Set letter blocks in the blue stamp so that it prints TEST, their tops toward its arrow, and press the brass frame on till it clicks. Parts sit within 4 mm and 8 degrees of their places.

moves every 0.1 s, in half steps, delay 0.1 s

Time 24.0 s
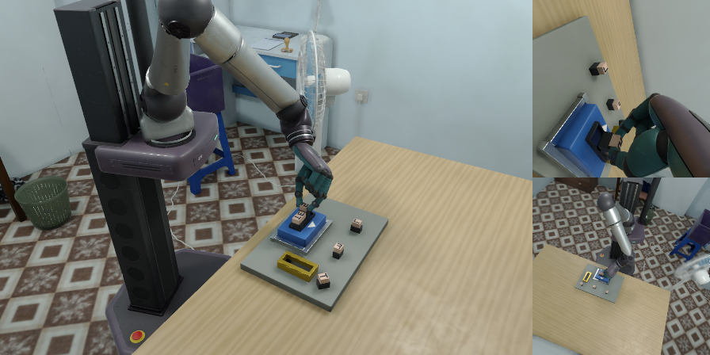C533 R520643440464577447583500444005t515532623i516560625m507545563r490542556l478542551e463538448

R497504496500496496500
R497508496
R495510497
R496510498
R496510498
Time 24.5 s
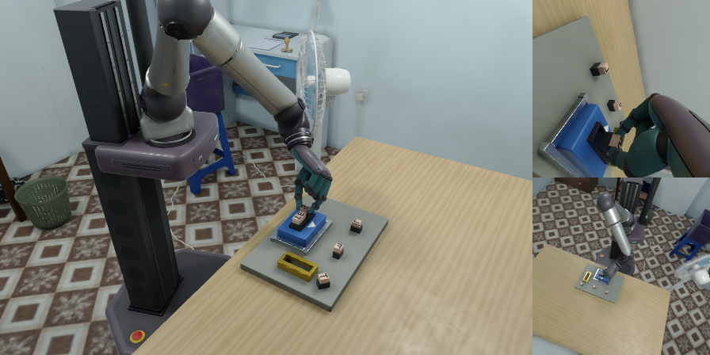C533 R520645439466577446584498445005t515532623i516560625m507545563r490542556l478542551e463538447

R496508498
R496506498
R496504498
R498504499
R498502499
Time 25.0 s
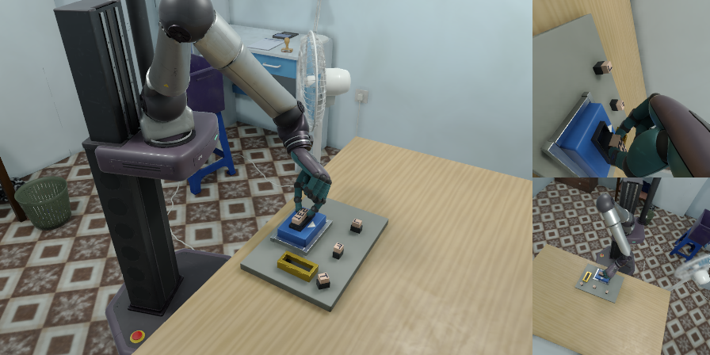C533 R520646439466577446584498445005t515532623i516560625m507545563r490542556l478542551e464539446

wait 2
Rt501506498i501494498
R498498499t500501500i500500501
Rt500498500i500502500
Rt500496500i500504500
R496492498t500489500i500512499m500500502r500499502l500499501
